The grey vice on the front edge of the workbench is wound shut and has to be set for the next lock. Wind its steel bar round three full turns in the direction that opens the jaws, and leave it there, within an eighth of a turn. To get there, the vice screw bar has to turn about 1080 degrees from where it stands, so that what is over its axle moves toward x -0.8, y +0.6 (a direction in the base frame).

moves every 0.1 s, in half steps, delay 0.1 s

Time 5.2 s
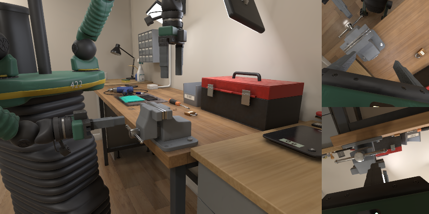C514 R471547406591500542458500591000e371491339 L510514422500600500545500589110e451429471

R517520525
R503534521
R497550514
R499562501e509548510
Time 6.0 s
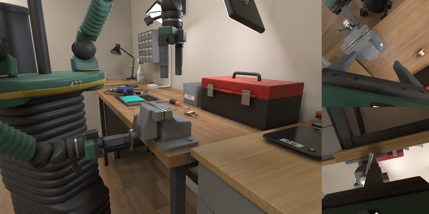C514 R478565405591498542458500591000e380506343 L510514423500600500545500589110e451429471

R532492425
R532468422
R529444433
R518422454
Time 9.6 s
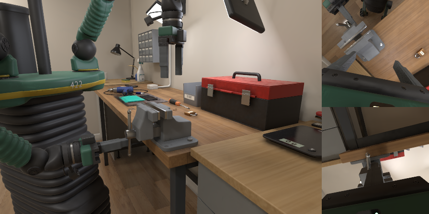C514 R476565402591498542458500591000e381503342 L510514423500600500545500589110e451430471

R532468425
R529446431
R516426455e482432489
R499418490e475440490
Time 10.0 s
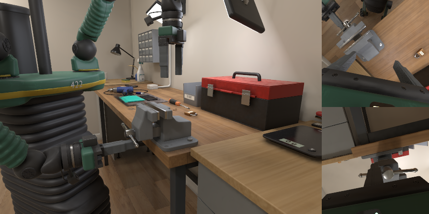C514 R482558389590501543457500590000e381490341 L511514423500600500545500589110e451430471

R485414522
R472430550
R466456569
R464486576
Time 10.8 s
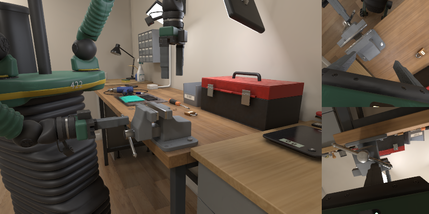C514 R473547404591500541459500591000e376488339 L511514422500600500545500589110e450429471

R494522514
hold
hold
hold
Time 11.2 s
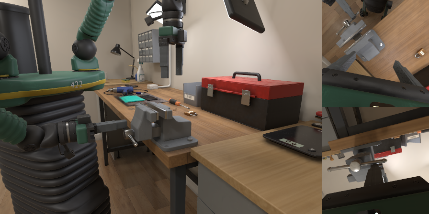C514 R471551408591499541459500591000e377492340 L510514422500600500545500589110e450429471

hold
R489496497
R476492489499498501540
R458484481499498501540e465472494
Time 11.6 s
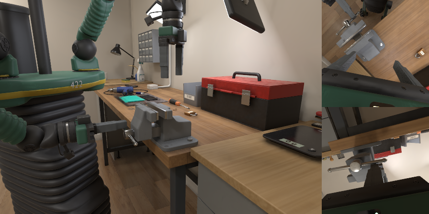C514 R470551408591500542458500591000e376491339 L510514422500600500545500589110e451429471

R446480476500500500540
R436478474500500500540
R436478474499500499540
R444480478499500499540
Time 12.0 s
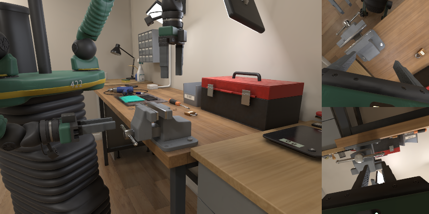C514 R460548403591501542458500591042e368485338 L510514422500600500545500589110e451429471

R458486484501500499540
R476492492501498499539
hold
R500496503
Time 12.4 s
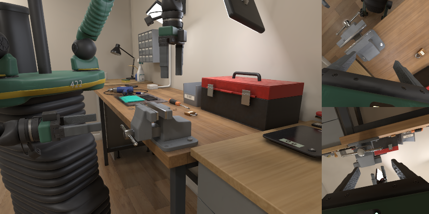C514 R451546399591500542458500591100e362479339 L510514422500600500545500589110e451429471

hold
hold
hold
hold
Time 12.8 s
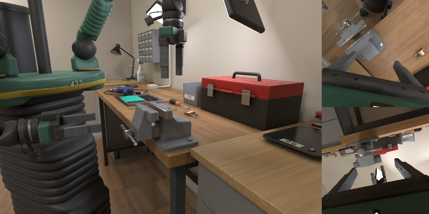C514 R451545399591500542458500591110e363479339 L510514422500600500545500589110e451429471

hold
hold
hold
hold
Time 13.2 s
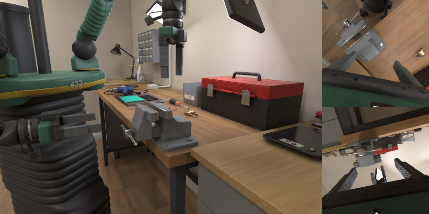C514 R451545399591500542458500591110e363479339 L510514422500600500545500589110e451429471

hold
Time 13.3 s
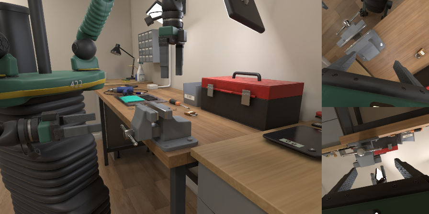C514 R451545399591500542458500591110e363479339 L510514422500600500545500589110e451429471

hold
hold
hold
hold
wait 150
done
